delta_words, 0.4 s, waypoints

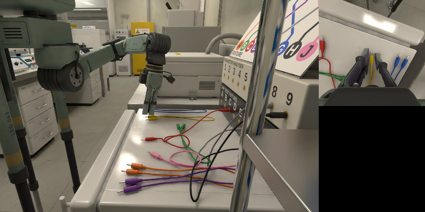R -44 260 697, -17 99 -5, -27 0 96, 16. Base. Camera 309, 0 33 94, 100 0 0

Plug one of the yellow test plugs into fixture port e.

R left 4 down 23 near 1 tipaway 1 tipright 4 B500500500
